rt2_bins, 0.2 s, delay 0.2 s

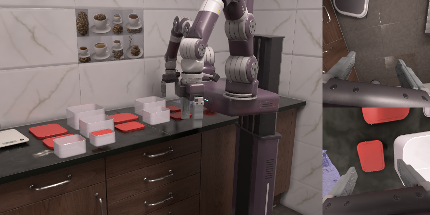R 71 -637 954, 1 1 -100, 93 38 1, 94. L 335 365 1095, 0 0 -100, 0 100 0, 94. Base. Camera 737 1359 1411, -28 -93 -25, -96 29 0

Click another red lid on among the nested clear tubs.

0 129 128 113 128 128 128 0 128 128 128 128 128 128 0 128 128 128
